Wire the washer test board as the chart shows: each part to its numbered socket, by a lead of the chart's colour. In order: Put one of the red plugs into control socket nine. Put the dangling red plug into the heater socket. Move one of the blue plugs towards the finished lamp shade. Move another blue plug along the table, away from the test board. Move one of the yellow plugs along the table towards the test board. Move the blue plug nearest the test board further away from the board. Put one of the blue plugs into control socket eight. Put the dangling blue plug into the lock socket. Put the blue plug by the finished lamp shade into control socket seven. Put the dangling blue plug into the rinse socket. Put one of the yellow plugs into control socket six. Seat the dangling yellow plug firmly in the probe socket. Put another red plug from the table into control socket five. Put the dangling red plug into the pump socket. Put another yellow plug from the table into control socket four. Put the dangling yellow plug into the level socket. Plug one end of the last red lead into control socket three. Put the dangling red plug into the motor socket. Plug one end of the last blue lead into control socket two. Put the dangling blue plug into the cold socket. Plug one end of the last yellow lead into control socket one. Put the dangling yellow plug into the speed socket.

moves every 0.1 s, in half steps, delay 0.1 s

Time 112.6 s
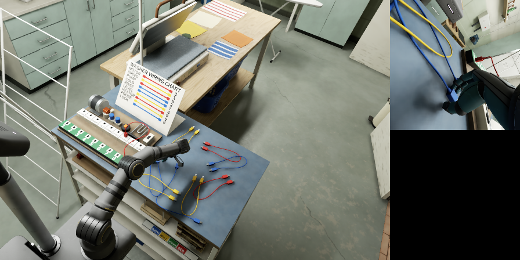C547 R488808471493594533402500480030t513518604i518560605m503561605e465739411

Rt500504500i500495500m500496500
Rt500504500i500495500m500495500
Ri500495500
Rt499503500i500494500m500495500
Rt499503500i500494499m500495500
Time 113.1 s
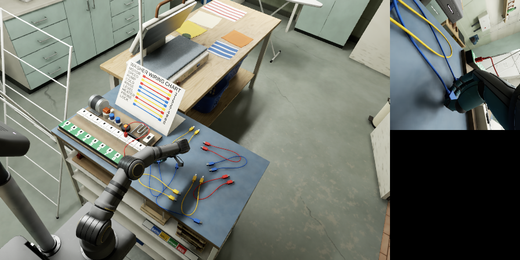C547 R488808471493594533402500480017t513524604i517555606m504554605e465739411

Rt500503500i500493499m500495500
Rt500501500i500498500m500499500
Rt501507498i500495499m500499499
Rt501514496i500491497m500497498
Rt502518494i500488495m500495497
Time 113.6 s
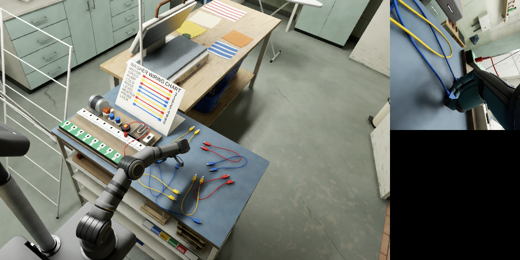C547 R488808471493594533402500480013t513525604i517551606m503551605e465739411

Rm500494497
Rt502517494i499488495m500493497
Ri499488496
Rm501494498
hold
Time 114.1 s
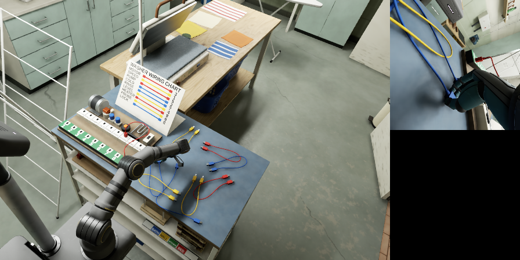C547 R488808471493594533402500480012t513526604i517550605m503550605e465739411

hold
R502486500
R504472501
R508454502502506502500t501515495i500490496m500495498
R516448501501514504500t501512496i500491497
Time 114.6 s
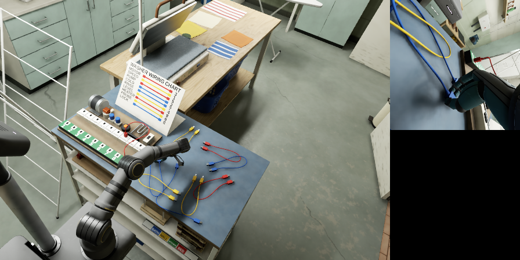C547 R489806472493594533402500480012t513526604i518551606m504551605e464739411

R535448501501532506500
R555456501498546510500i499492497
R578466497498560510500
R600476491496568507500
R617486484498572502500
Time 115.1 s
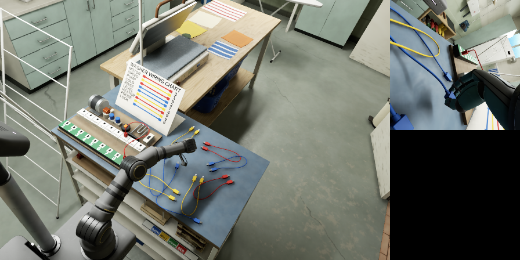C547 R498797472497594534400495507012t513526604i518550605m504551605e467736408

R627496478498572498500
R625506474500566492500t502513496i499491497
R613518475500558490500t502515495i499490497
R583528480500542492500t502517494i499489496m500494497
R554538486499526494500t502518494i500488496
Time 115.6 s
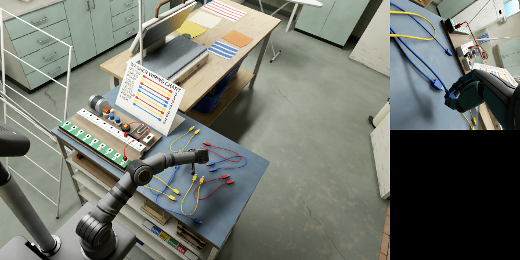C547 R523798467515594530414498551012t513526604i517551606m504550605e474735403

R526542493
R511544496500506498500t501512496i500492497m500496498
R504538499
R502532500
R500522500m500496499
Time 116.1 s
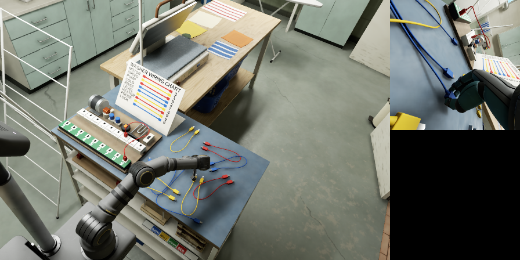C547 R528806466519594528419499558012t513526604i518550605m504550605e476738403

hold
hold
hold
hold
hold
Rt501506499i499496499m500498499
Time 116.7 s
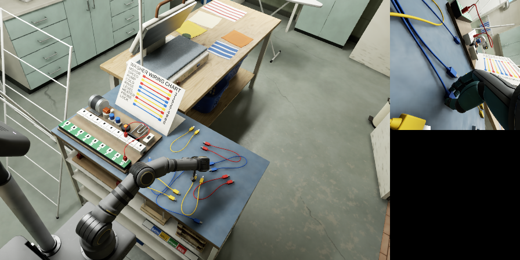C547 R528808466519594528419499558012t513526604i518550605m504551605e476739404

Rt500499500i500499500m500499500
Ri500501500m500501500
Rt500499500i500502500m500502500
Rt500499500i500502500m500503500
Rt500498500i500503500m500503500
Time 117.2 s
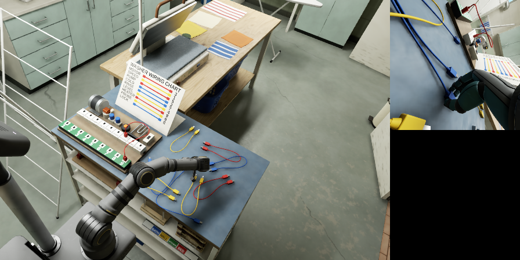C547 R528808466519594528419499558016t513523604i518553606m504552605e476739404

Rt500493500i500508500m500508500
Rt500495500
hold
hold
hold
hold
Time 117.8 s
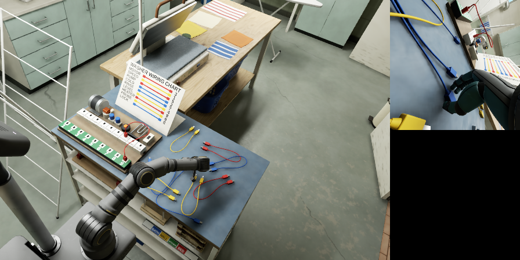C547 R528808466519594528419499558030t513518604i518561606m504561605e476739404

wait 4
R500494500
R500484500
R500470498
R500454498
R500440498
R500426500
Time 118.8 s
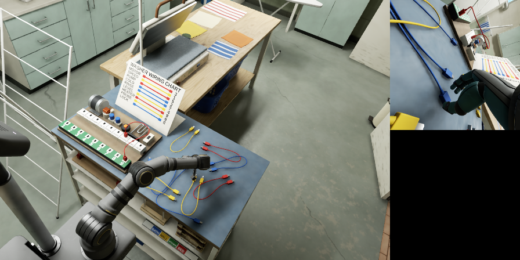C547 R528803466519594528419499558030t513518604i518561606m504561605e476738403

R500424500
R500432500
R500448500
R502466500
R502480500
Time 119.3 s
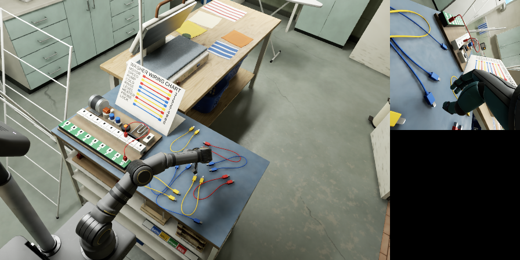C547 R528790466519594528419499558030t513518604i518561606m504561605e475733402

R502490500
R500494500
hold
hold
hold
B500499500
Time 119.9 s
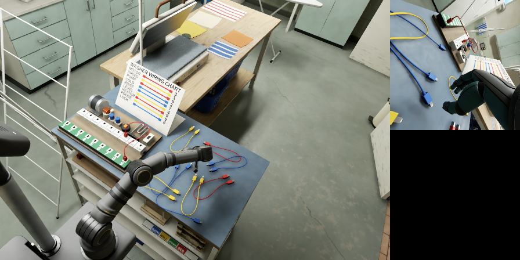C547 R528788466519594528419499558030t513518604i518561606m504561605e475733401

B500492500
B500478500
R505500497 B499461501
B499449501
B499442501
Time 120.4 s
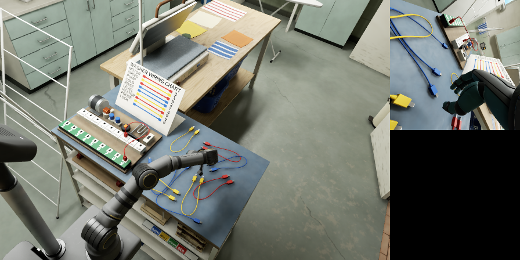C547 R536788460519594528419499558030t513518604i518561606m504561605e481733397

B499441501
B499445501
B499455501
B500469500
hold
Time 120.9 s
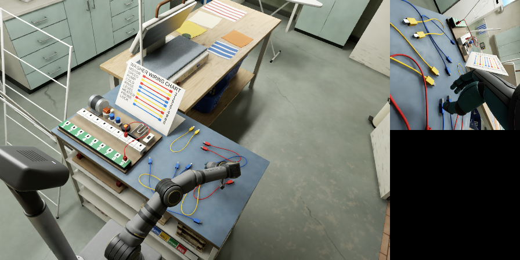C547 R559788446519594529418499558030t513518604i518561606m504561605e504733382

hold
hold
hold
hold
hold
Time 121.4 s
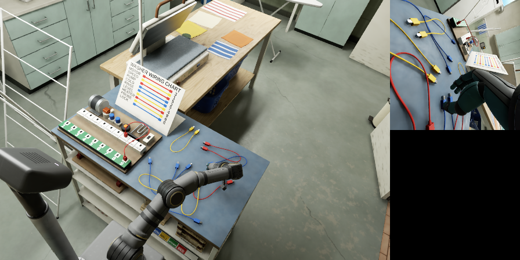C547 R560788445519594528418499558030t513518604i518561606m504561605e507733381

hold
R496504501515504505500
R491508502531510510500
R485514503548518514500
R481516504558526513500
R472520507565534513500
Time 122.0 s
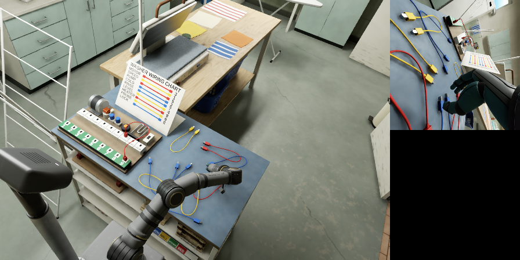C547 R559789446517590540421488560030t513518604i518561606m504561605e506729379

R464520507563542510500
R456518506558552507500
R451516503548560503500
R445514499539568499500
R440512496527572497500
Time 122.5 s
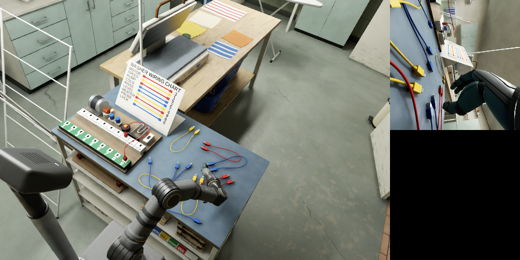C547 R552792449528568568443455569030t513518604i518561606m504561605e502720374

R432510491515576497500
R430506484503578496500
R425502475490580498500
R425500469481578502500
R422498460471574511500
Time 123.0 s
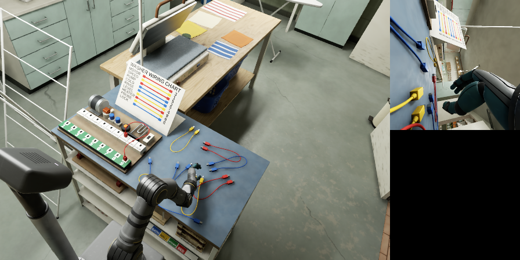C547 R540793447562559551482448583030t513518604i518561606m504561605e488711371

R421498456465568522500
R421498454462560535500
R423498454463552546500
R429498458467540555500
R436498461472528560500
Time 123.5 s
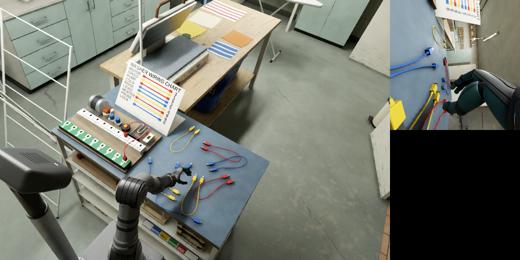C547 R524794436565576505529470591030t513518604i518561606m504561605e474703363

R449496470479518555500
R461496478487512546500
R476496489491506533500
R485498493496504522500
R494498497498502512500
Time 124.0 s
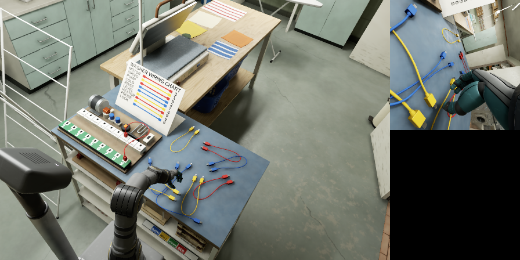C547 R513794429535592485547496588030t513518604i518561606m504561605e472700354

R498498498
hold
hold
hold
R506520501500504500500
R512540502500506500500
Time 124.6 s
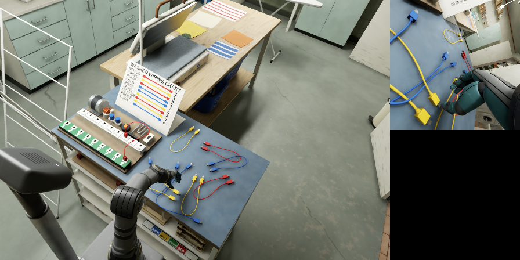C547 R511794429530594484548500588030t513518604i518561606m504561605e473699353

R513558505500506502500
R513562505500506502500
R508556502
R504546501
R502534500
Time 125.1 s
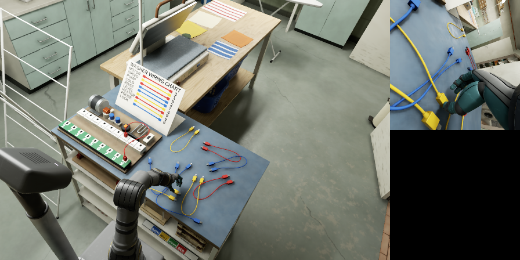C547 R513804429529594482551500586030t513518604i518561606m504561605e473702361

R502524500
R502514500
hold
hold
R500504498500500500500
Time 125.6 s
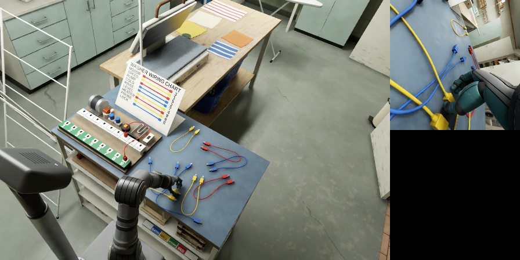C547 R513808430529594483552500586030t513518604i518560605m504561605e473704365

hold
hold
R502504498
hold
Rt500505500i500494500m500495500
hold
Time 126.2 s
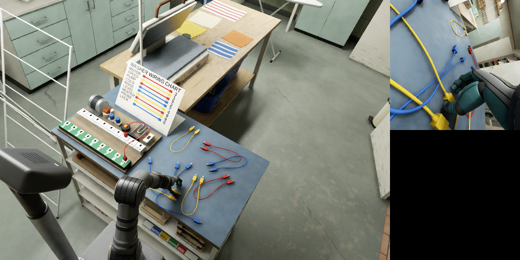C547 R513808430529594483552499586030t513518604i518561605m504561605e473704365

Rt500505500i500494500m500494500
Rt500504500i500492499m500494500
Rt500504500i500492499m500494500
Ri500492499m500494499
Rt500499500i500494500m500499500
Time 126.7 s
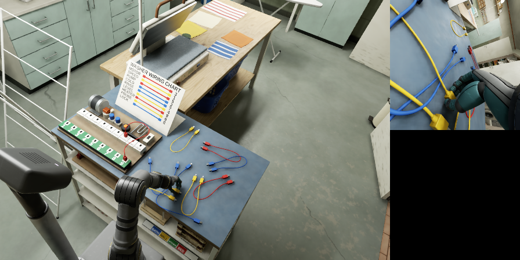C547 R513808430529594483552499586017t513524604i517555606m504552606e473704365

Ri500494500
Ri501493500
Ri501492499
Rt500501500m500499499
Rt500508498i499492497m500496498
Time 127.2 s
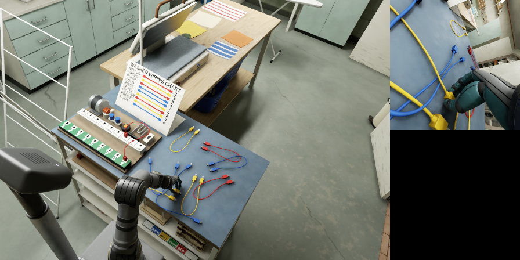C547 R514808430529594483552499586016t513522605i518550607m504551606e473704365

Rt501516496i499489496m500495498
Rt502520494i499487495m500494498
Ri499487495
Ri499486494m500494498
hold
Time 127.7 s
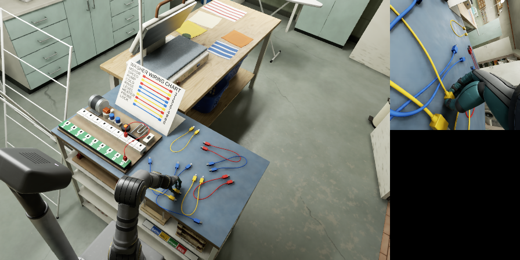C547 R513808430529594483552499586012t513524604i518548606m503550605e473704365

hold
R501490496498500500500
R500476498498498500500
R502458502497494493500
R503450507498488489500t502513496i500490496m501496498
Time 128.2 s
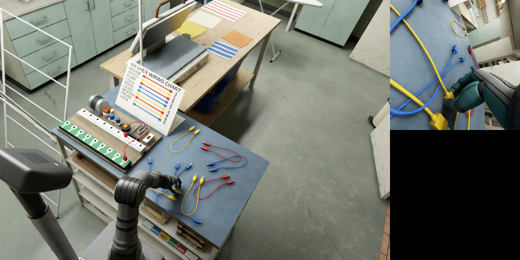C547 R513807429529594483551500586012t513524605i517548606m503549605e473704364

R501454516496476477500
R502464523496464467500t502514496
R502474533496452458500
R502480541497444455500
R501484547496438456500
